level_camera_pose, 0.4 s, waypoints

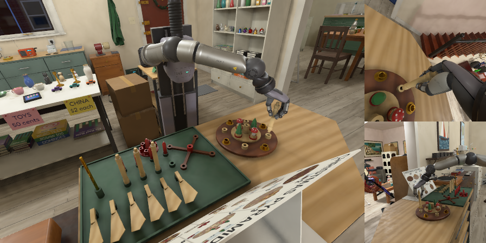R 323 352 561, 2 100 2, 97 -1 -24, 7, tips 13 29 104, 17 52 106, 3 44 104, -11 43 102. Base. Camera 485, -4 54 84, 100 7 0
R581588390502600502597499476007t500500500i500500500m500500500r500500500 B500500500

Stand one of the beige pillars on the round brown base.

R581590390502600502597498476000t502506499i500493498
